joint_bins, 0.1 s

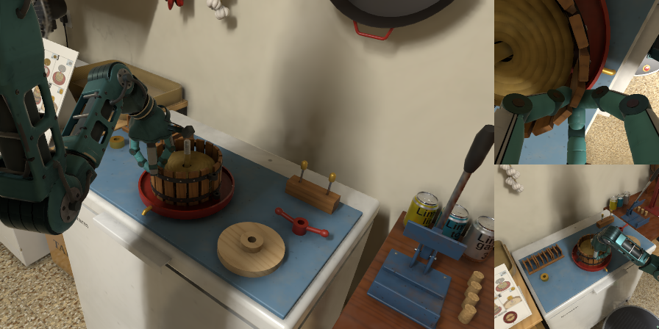R joints -16 -5 124 -25 -84 -147, 393 40 117, 3 -1 -100, -92 38 -3, 4, tips 0 -13 152, 7 4 148, -8 5 148. Torso joints 811. Base. Camera -188 -418 611, 78 30 -54, 41 -91 8

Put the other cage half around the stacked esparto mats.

128 128 128 128 128 128 1 128 110 139 134 136 134 124 135 132 128 128 128 128
